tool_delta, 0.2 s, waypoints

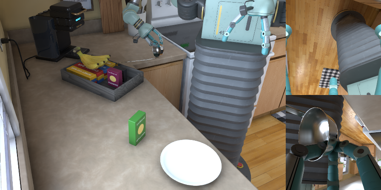R 99 572 1428, 73 65 -21, 49 -29 82, 0, tips 0 -10 145, 5 2 145, -5 2 145. L 357 316 822, 0 100 0, -94 0 33, 142, tips 0 82 147, 71 -41 147, -71 -41 147. Camera 669, 0 54 84, 100 0 0

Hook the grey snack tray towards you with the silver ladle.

R477487476508493489535t500526483i469483469m531482469 L500500500500500500500
